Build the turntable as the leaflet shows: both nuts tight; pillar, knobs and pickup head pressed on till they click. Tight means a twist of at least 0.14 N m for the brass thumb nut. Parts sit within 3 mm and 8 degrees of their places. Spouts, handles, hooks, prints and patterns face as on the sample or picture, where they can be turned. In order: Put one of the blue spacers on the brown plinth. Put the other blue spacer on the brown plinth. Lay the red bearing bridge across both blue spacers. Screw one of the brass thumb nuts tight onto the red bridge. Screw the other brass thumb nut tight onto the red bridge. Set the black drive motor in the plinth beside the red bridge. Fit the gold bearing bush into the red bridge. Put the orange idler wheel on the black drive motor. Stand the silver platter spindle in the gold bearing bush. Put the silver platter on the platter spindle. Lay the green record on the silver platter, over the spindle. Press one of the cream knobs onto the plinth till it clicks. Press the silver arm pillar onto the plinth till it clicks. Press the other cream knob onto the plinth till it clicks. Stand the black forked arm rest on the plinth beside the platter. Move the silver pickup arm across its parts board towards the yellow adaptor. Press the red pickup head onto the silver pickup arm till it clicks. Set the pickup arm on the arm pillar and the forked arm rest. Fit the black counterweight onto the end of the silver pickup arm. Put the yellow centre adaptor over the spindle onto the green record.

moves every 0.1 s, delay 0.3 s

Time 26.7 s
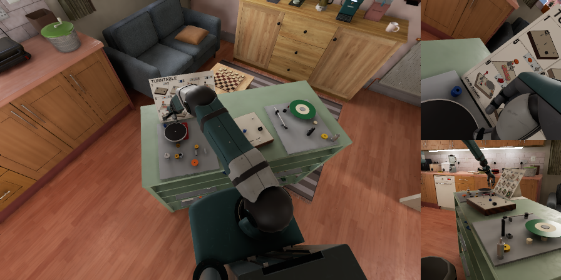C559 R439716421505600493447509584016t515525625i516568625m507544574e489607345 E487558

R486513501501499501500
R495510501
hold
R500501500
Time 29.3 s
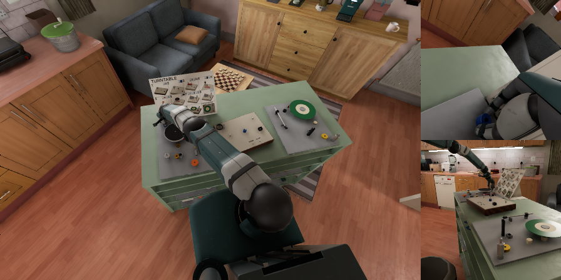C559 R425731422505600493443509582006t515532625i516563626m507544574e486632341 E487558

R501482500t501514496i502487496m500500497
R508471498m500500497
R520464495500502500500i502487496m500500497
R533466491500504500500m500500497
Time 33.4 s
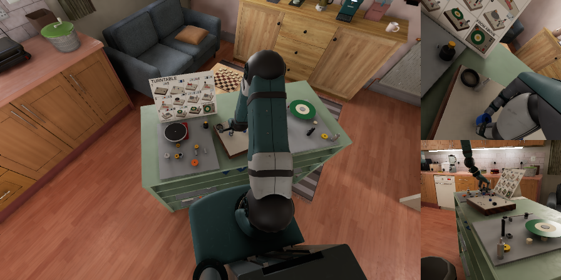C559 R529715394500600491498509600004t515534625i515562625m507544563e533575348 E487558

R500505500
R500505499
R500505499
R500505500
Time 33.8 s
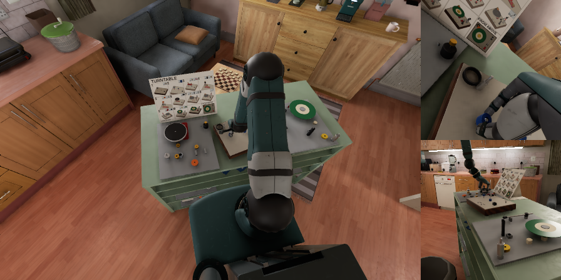C559 R529717394500600491498509600004t515534625i515562625m507544563e533577349 E487558

R500505500
R500504500
R500504500
R500504500
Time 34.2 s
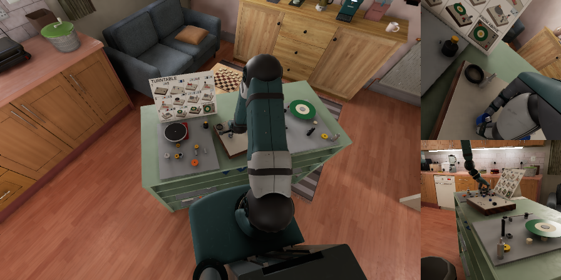C559 R529719394500600491498509600004t515534625i515562625m507544563e533579350 E487558

hold
hold
R500500500
hold
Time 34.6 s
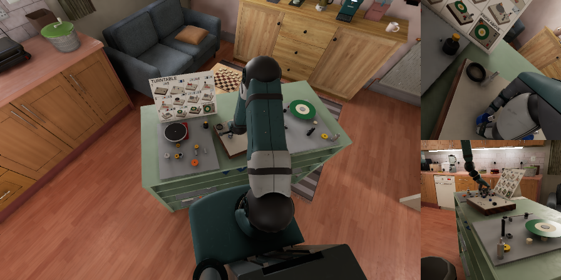C559 R529721394500600491498509600004t515534625i515562625m507544563e533580350 E487558

hold
hold
hold
hold
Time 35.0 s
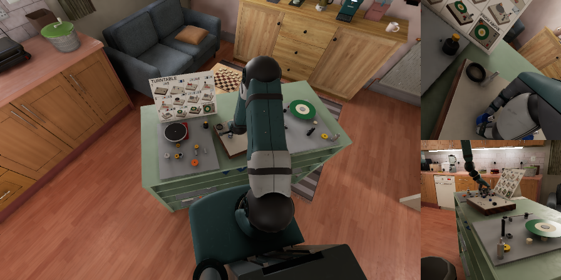C559 R529720394500600491498509600004t515534625i515562625m507544563e533580350 E487558

Rt501507498i501493498
Rt500501500i500499500
Rt500498500i500502500
Rt500496500i500504500
Rt500492500i500507500m500500502
Ri500507500m500499506
Ri500502500
Rt500499500m499500506
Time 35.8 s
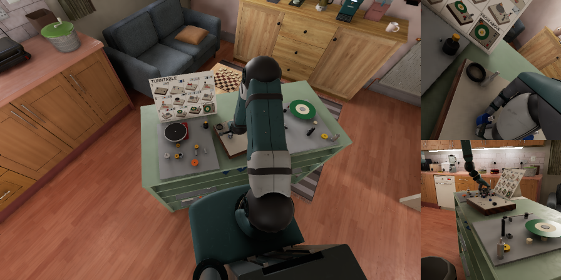C559 R529721394500600491498509600009t515531625i515565625m507544563e533580350 E487558

R500494500m499500506
R499483500
R492473503499497499500m500500502
R480469507498491497500m500500502
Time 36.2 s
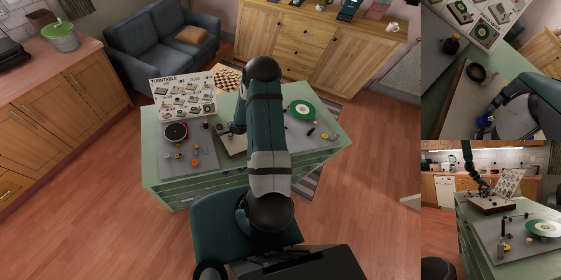C559 R529720394500600491498509600016t515525625i515569625m506543569e533579350 E487558

R468474511496486496500
R460484514495484495500
R457493515496483495500
R455499515496483495500
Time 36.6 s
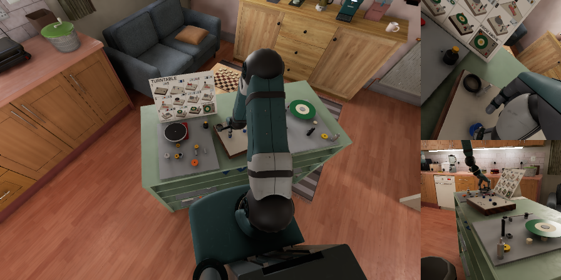C559 R523709396504599490490511599016t515525625i515569625m506543573e529570345 E487558

R454502515496483495500
R454504515496483495500
R453505515496483495500
R452506515497483495500
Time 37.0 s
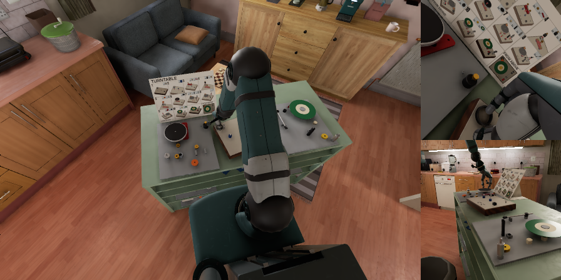C559 R506707403514598485466519592016t515525625i515569625m506543574e518572345 E487558

R452508515497483495500
R452510515497483495500
R451511515497483495500
R451511515497483495500
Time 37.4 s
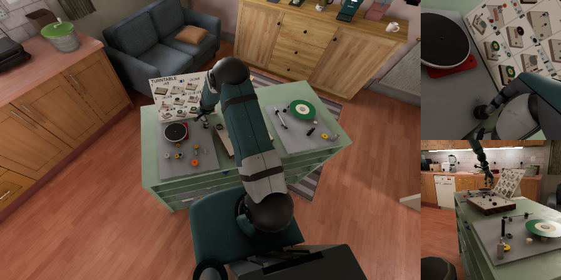C559 R486709409526595485445528579016t515525625i515569625m506543574e508582347 E487558

R455512514497485496500
R462512512498487496500
R472511510499490498500
R482511506499494499500
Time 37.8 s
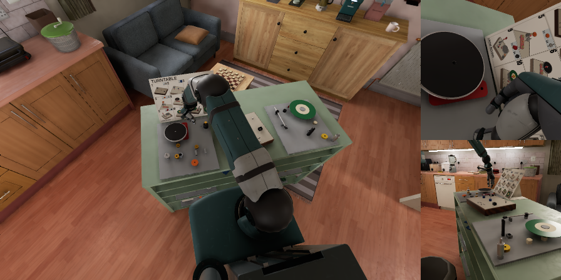C559 R466713416537592487430537561016t515525625i515569625m506543574e497599348 E487558

R491509503
R496504501500499500500
hold
hold
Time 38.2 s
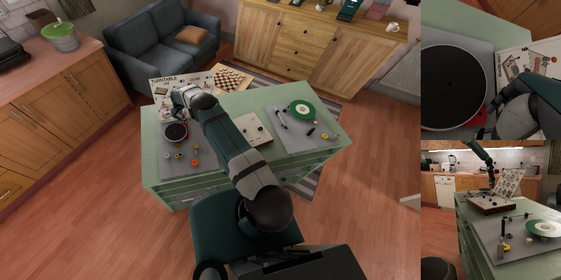C559 R456719420542590489424541551016t515525625i515569625m506543574e494613348 E487558

hold
Rt501490500i500510500
Rt501479500i500521500
Ri500519500
hold
